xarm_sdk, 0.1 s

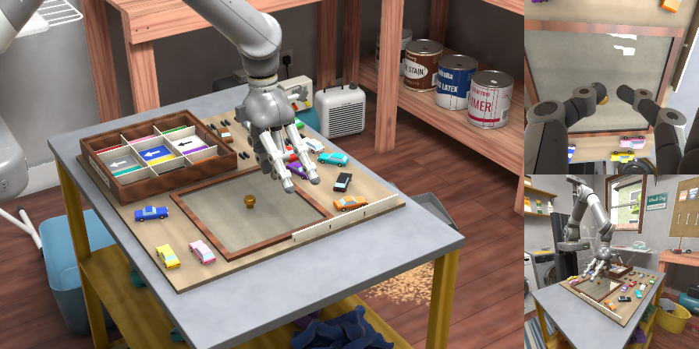R 641 -153 106, 0 -11 -99, -1 -99 11, 12, tips 0 -19 176, 30 122 160, 0 17 178, -30 124 157. Base. Camera -33 -1313 914, 42 74 -52, 86 -51 -4
arm.set_servo_cartesian([641.2, -153.1, 105.6, 173.7, 0.0, -0.4])
arm.set_gripper_position(68)
arm.move_thumb(0.0, -18.9, 175.7)
arm.move_index(30.3, 121.8, 159.7)
arm.move_middle(0.0, 16.7, 177.8)
arm.move_ring(-30.3, 124.2, 157.2)
base.move(0.0, 0.0, 0.0)

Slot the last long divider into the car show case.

arm.set_servo_cartesian([678.4, -210.3, 104.9, 173.5, -0.5, -0.5])
arm.set_gripper_position(65)
arm.move_thumb(0.0, -18.8, 175.8)
arm.move_index(30.3, 124.7, 156.7)
arm.move_middle(0.0, 16.3, 177.7)
arm.move_ring(-30.3, 124.0, 157.5)
base.move(0.2, 0.0, 0.0)
